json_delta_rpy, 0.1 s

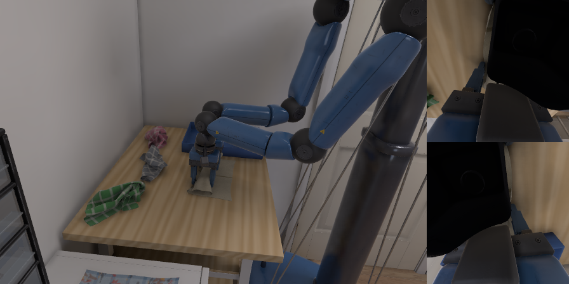R 455 -120 16, -1 1 -100, 98 -18 -1, 52. L 477 -4 17, 0 0 -100, -98 17 0, 55. Base. Camera 480 828 583, -3 -90 -44, -100 0 6

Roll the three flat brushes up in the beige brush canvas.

{"right": {"position": {"x": -0.5, "y": 0.1, "z": -0.3}, "grip": 0.53}, "left": {"grip": 0.56}}
